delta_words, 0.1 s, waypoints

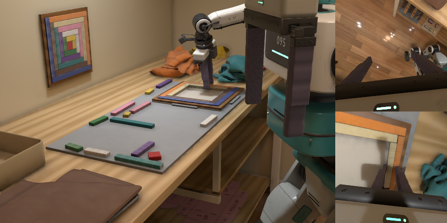R 154 469 1672, 13 96 25, 43 -28 86, 30. L 145 206 585, 0 100 0, -19 0 98, 128. Base. Camera 507, -1 33 94, 100 2 0

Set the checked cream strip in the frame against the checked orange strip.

R left 4 up 10 near 6 tipaway 0 L right 1 B500500500
